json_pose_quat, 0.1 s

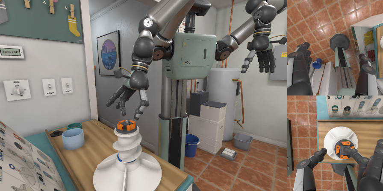R 413 -459 272, 19 -27 -94, -84 -54 -1, 44, tips 0 -32 145, 23 102 129, 0 30 146, -23 100 132. L 382 154 412, 0 0 -100, 0 -100 0, 126, tips 0 76 145, 23 -74 147, 0 -74 147, -23 -74 147. Base. Camera 856 -541 425, -94 28 -20, 28 96 -1
{"right": {"position": [0.413, -0.459, 0.272], "rotation": [0.076, 0.864, -0.475, 0.151], "gripper": 0.044, "thumb": [0.000, -0.032, 0.145], "index": [0.023, 0.102, 0.129], "middle": [0.000, 0.030, 0.146], "ring": [-0.023, 0.100, 0.132]}, "left": {"position": [0.382, 0.154, 0.412], "rotation": [0.001, 1.000, 0.001, -0.001], "gripper": 0.126, "thumb": [0.000, 0.076, 0.145], "index": [0.023, -0.074, 0.147], "middle": [0.000, -0.074, 0.147], "ring": [-0.023, -0.074, 0.147]}, "base": [0.000, 0.000, 0.000]}

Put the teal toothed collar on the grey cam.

{"right": {"position": [0.380, -0.478, 0.268], "rotation": [0.065, 0.834, -0.530, 0.141], "gripper": 0.062, "thumb": [0.000, -0.042, 0.145], "index": [0.023, 0.102, 0.130], "middle": [0.000, 0.040, 0.146], "ring": [-0.023, 0.103, 0.128]}, "left": {"rotation": [0.000, 1.000, 0.001, -0.001]}}
